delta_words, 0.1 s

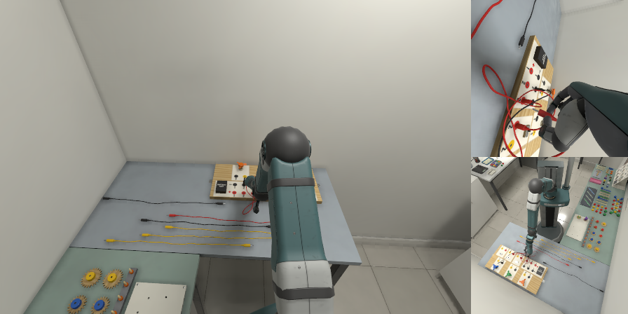R 112 757 705, 49 73 48, -70 0 71, 0, tips 18 35 106, 19 56 108, 7 45 62. Base. Camera 873, 0 63 77, 100 0 0

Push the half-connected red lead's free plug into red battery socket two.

R left 43 down 8 away 45 ccw 4 close 1t501511495i501489493m500500501 B500500500
